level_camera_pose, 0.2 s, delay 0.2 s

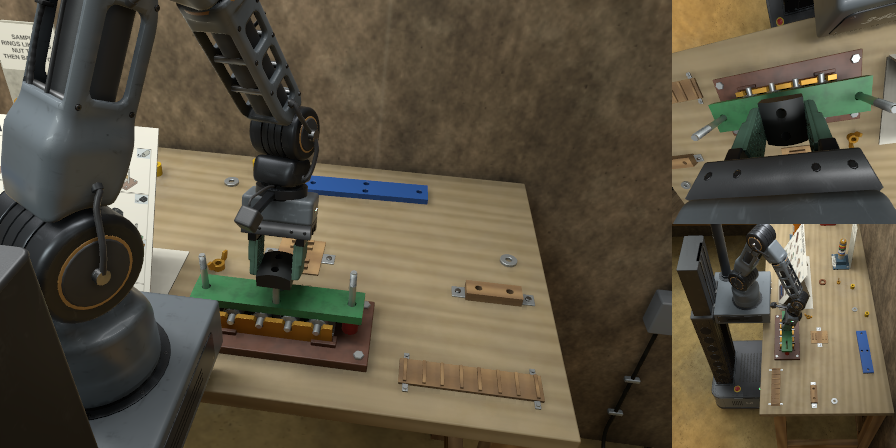R -64 546 628, -5 94 -33, -99 0 15, 48. Base. Camera 1522, 2 60 80, 100 -3 0
R484636407495594467401500515048 B500500500

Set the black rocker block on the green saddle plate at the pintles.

R484637407495594467401500515038
